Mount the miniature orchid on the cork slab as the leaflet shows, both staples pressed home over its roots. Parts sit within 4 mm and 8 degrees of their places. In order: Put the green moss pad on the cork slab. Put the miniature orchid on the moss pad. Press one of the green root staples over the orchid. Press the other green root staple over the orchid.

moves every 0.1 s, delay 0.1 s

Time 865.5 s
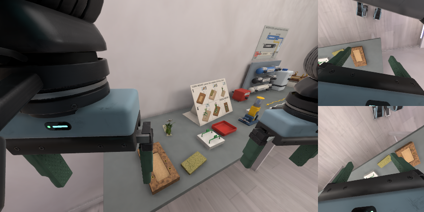C528 R565556290501600500400501496110e620489238 L482540274500600499400500497110e405501275 E498528

hold
B500499503
B499497512
B498494524
B496490535
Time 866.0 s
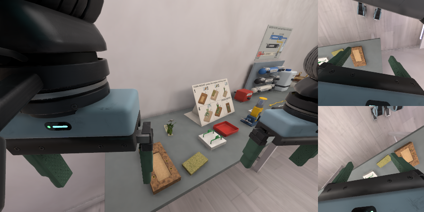C528 R565555290501600500400501496110e620489238 L482540274501600499400500497110e406501275 E498528

B495487546
B495484556
B495482564
B494480570
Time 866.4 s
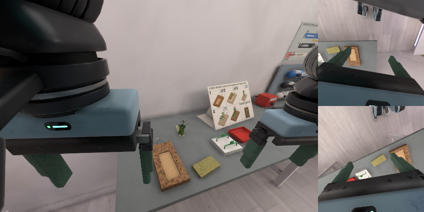C528 R565555290501600500400501496110e620489238 L482540274501600499400501497110e405501275 E498528

B493479575
B493478578
B494478579
B494478578
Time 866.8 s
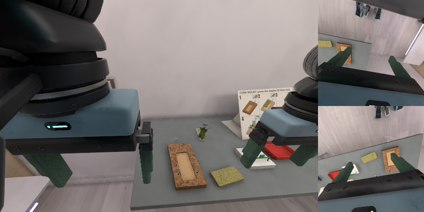C528 R565555290501600500400501496110e620489238 L482540274501600500400501497110e405501275 E498528

B494478576
B494480571
B494482564
B495484557
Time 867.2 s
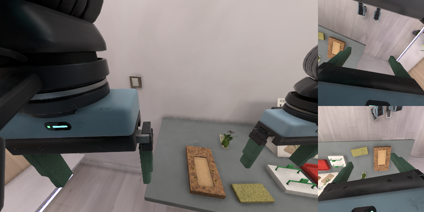C528 R565556290501600500400501496110e620489238 L482540274501600499400500497110e405501275 E498528

B496487548
B497490536
B497493525
B498496514
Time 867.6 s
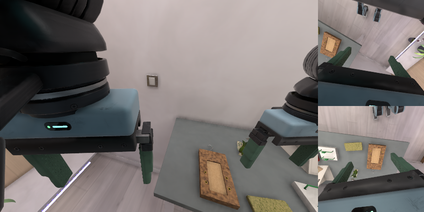C528 R565556290501600500400501496110e620489238 L482540274500600499400500497110e405501275 E498528

hold
hold
hold
hold
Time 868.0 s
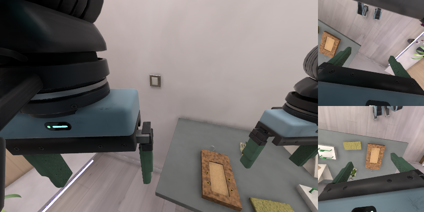C528 R565556290501600500400501496110e620489238 L482540274501600499400500497110e406501275 E498528

hold
E499500
E493502
E486503
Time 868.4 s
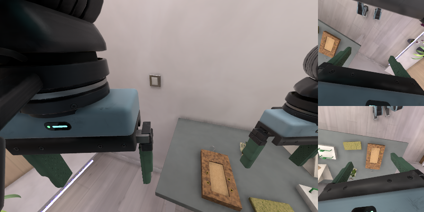C528 R565555291501600500400501495110e620489239 L481540274500600499400500496110e405501274 E497528

E485504
hold
hold
hold
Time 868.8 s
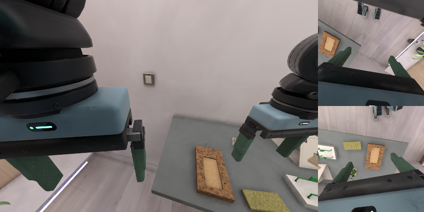C529 R561555294501600500400501490110e619489245 L479540273501600499400500491110e403501269 E494529

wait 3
R501501500500501500472 L499500500
R507503500500506500500 L492501502
R514506500501512500500 L483504504
R522516501502521500500 L472510506
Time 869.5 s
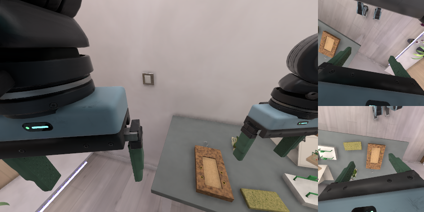C529 R563556294501600500400501496084e621490243 L477540274501600499400500491110e400502268 E494529

R527527501503529500500 L463516508e466520489
R529536501504535499500 L460521509e464523486
R527539501504536498500 L464522508e469523487
R526541500503537498500 L475519505e478518491
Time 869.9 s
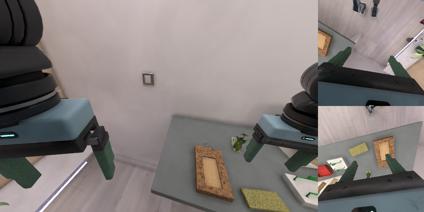C529 R575568294502600504408500540082e626494239 L462547277501600499400501491110e385512263 E494529

R525542500503537498500 L486513503
R524542500502537498500e498501510 L494507502
R523543500502537497500e501507516
R522544500502537497500
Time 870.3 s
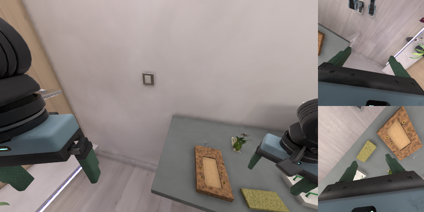C529 R585587295508600505442500582082e626495243 L456552279501600499400501491110e382515262 E494529

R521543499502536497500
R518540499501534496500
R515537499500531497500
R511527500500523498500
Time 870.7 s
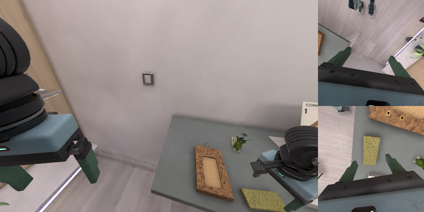C529 R594605294516599501490500600082e623498255 L456552278501600499400501491110e382515262 E494529

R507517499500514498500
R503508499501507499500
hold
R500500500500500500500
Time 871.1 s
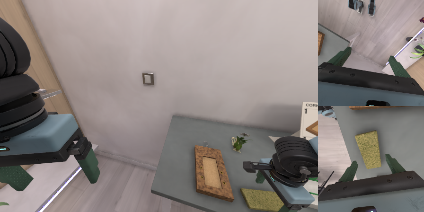C529 R597611294517599499509500600082e623500258 L456552278501600499400501491110e382515262 E494529

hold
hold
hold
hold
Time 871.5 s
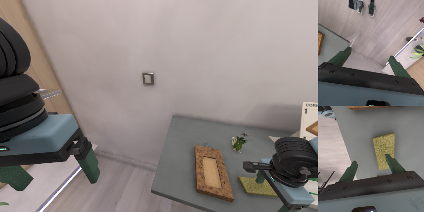C529 R597611294517598499509500600082e623500258 L456552278501600499400501491110e382515262 E494529

hold
R501493503
R503488507
R507487520500501500500
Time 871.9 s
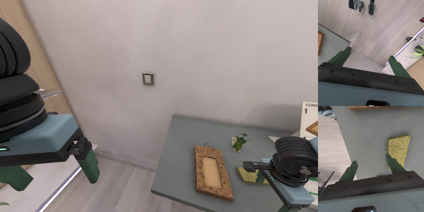C529 R597609295517598499509500600082e623499256 L456552278501600499400501491110e382515262 E494529

R512491531
R514500536500501500500
R514508533e497510519
R510511523
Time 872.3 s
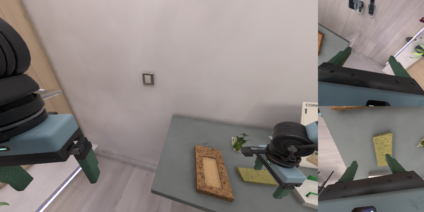C529 R602607307517599498511500599082e623502261 L456552278501600499400501491110e382515262 E494529

R505510513
R502506505
hold
R500500501
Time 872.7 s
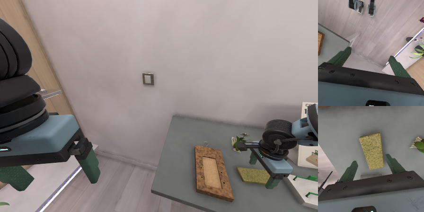C529 R604611313517599498511500599082e623505265 L456552279501600499400500491110e382515262 E494529

hold
R500501501
R501505503500501500500
R502510506500502500500
R502512506
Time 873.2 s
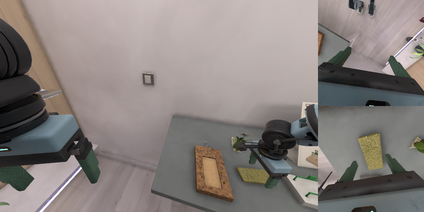C529 R604613314517598498512500599082e622506267 L456552279501600499400501491110e382515262 E494529

R501511503500500500494
R501510501
R500510500
R499507499
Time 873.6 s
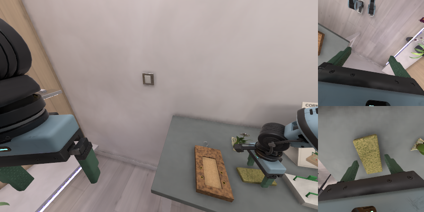C529 R605617315517598498512500599076e622508270 L456552279501600499400501491110e382515262 E494529

hold
hold
R501500500500500500475
hold
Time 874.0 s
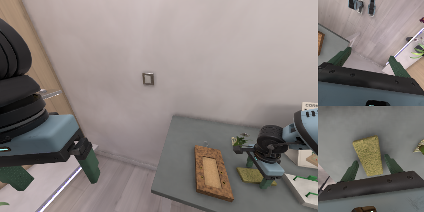C529 R604619315517598498512500599075e622509270 L456552279501600499400501491110e382515262 E494529

R500500500
hold
hold
hold
R498493500500495500500
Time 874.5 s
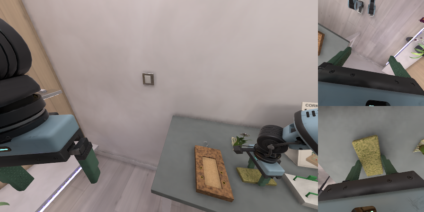C529 R605619315517598498512500599057e622509270 L456552279501600499400501491110e382515262 E494529

R494486501501488500500
R485478502501479500500
R475474502500471500500
R466475502500466500500e499493494
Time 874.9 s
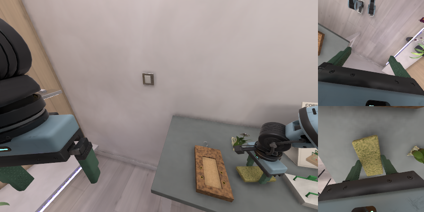C529 R600612315517598503489499599057e621504266 L456552279501600499400500491110e382515262 E494529

R460480503500464500500e500500499
R457486503500464501500
R454491502499464501500e492502512
R453496502500464501500e491506517
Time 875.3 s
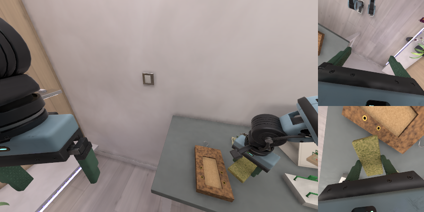C529 R583603316513599511440500580057e619504268 L456552278500600499400500491110e382515262 E494529

R454501503500464501500e492512520
R458507502500466501500e493517522
R464512501500471501500e496522521
R475513501500478501500e496518516
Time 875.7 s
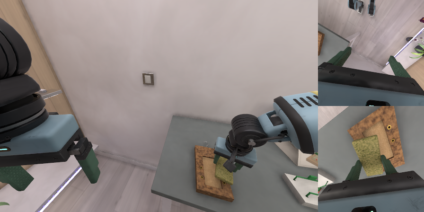C529 R564605318507599515408500540057e616510278 L456552279501600499400500491110e382515262 E494529

R487512501500486500500e497511510
R495506500e499503504
R499502500500498500500
hold
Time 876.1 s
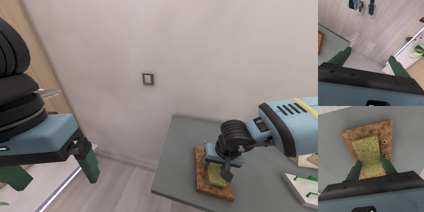C529 R558609318504599516403500523057e615513280 L456552279501600499400501491110e382515262 E494529

hold
R499503502500502500500
R498505503501504500500e499507505
R498506503e501510505
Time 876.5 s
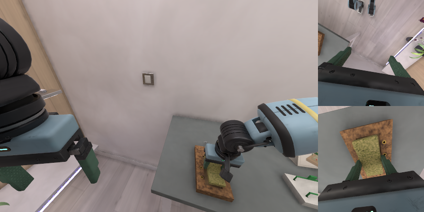C529 R558610318504599516403500524057e614514282 L456552279501600499400501491110e382515262 E494529

R500505502e502510503
R501506500500501500500e501506502
R500506500e501505502
R499505500
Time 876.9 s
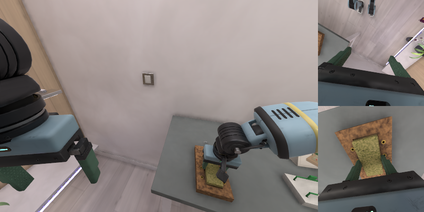C529 R558612319505599516404500526057e615517283 L456552279501600499400501491110e382515262 E494529

R500504500500500500513
hold
hold
hold
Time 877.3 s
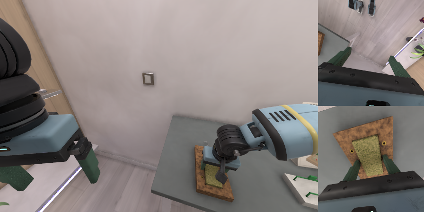C529 R558614319505599516404500526070e615518283 L456552279501600499400501491110e382515262 E494529

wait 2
E492502
E468510
E435520
E405530
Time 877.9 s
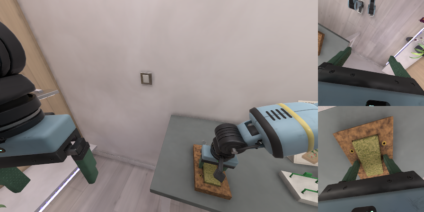C530 R552613323504599517402500520070e611517291 L453552276501600499401501484110e380515254 E491530

E391534
E398532
E425524
hold
